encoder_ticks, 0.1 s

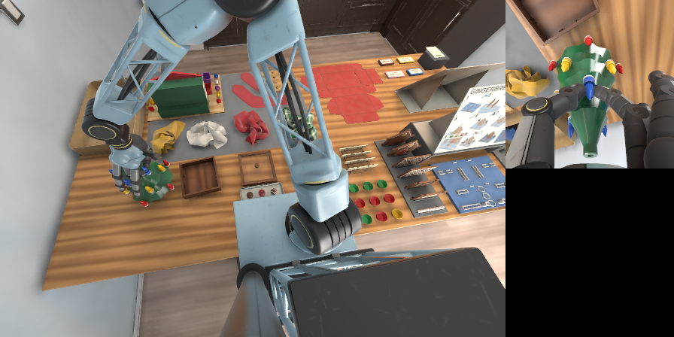R joints -19 38 53 111 -40 42 -63, 373 566 1010, 0 17 -99, -91 40 6, 9, tips 0 -18 175, 30 98 175, 0 15 178, -30 96 176. Torso joints 525. Base. Camera 1 194 1655, 43 -7 -90, -16 -99 0
1836,2479,2656,3307,1594,2526,1326,9,0,-18,175,30,98,175,0,15,178,-30,96,176,525,0,0,2048

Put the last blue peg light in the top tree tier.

1833,2481,2651,3309,1591,2521,1329,0,0,-10,172,30,98,175,0,1,172,-30,95,176,525,0,0,2048
